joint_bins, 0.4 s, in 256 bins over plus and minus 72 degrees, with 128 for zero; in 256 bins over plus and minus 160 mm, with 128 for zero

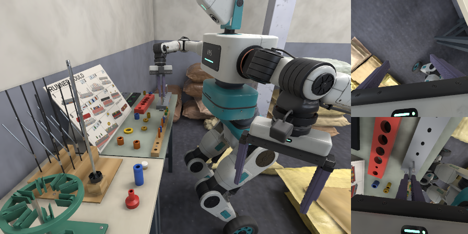R joints 90 79 -90 132 -81 78 -38, 325 -249 89, 0 26 -97, -100 2 0, 11. L joints 107 126 -91 127 -90 107 -134, 180 520 116, 0 0 -100, 71 -71 0, 128. Torso joints 234. Base. Camera 450 772 450, -18 -88 -44, -98 19 1

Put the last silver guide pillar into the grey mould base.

125 128 126 128 125 125 128 0 128 128 128 128 128 128 128 255 128 128 128 128
